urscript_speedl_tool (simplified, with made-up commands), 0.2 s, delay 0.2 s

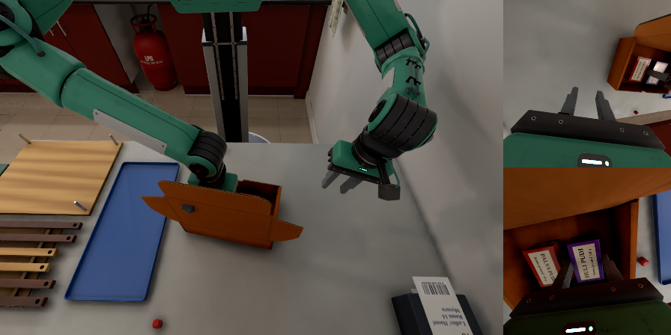R -93 570 296, 0 100 1, -98 0 22, 55. L 193 459 279, -20 98 4, -96 -20 19, 35. Base. Camera 619, 0 81 58, 100 0 0

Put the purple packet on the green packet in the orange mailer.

right: speedl(in_tool([0.001, 0.009, 0.001, 0.00, 0.00, 0.00]), a=5)
right: rq_move(135)
left: speedl(in_tool([0.000, 0.000, 0.000, 0.00, 0.00, 0.00]), a=5)
left: rq_move(174)
set_base([0.000, 0.000, 0.00])
